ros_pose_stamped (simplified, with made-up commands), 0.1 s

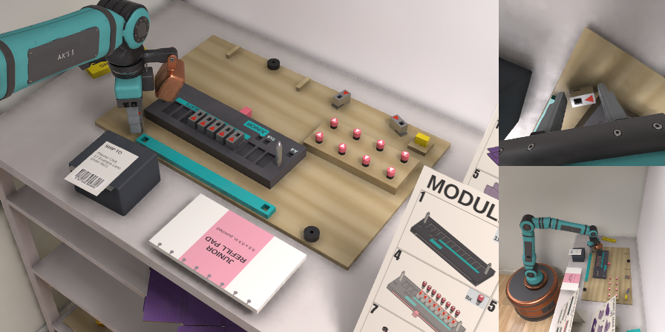R 723 73 857, 0 0 -100, 79 62 0, 49. Camera -61 -721 1820, 59 39 -71, 55 -84 -1
pose: {position: {x: 0.7227, y: 0.0727, z: 0.8566}, orientation: {x: 0.437, y: 0.899, z: 0.000, w: 0.000}}
gripper: {position: 0.0492}

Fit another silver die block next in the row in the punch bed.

pose: {position: {x: 0.7228, y: 0.0724, z: 0.8552}, orientation: {x: 0.437, y: 0.899, z: 0.000, w: 0.000}}
gripper: {position: 0.0282}
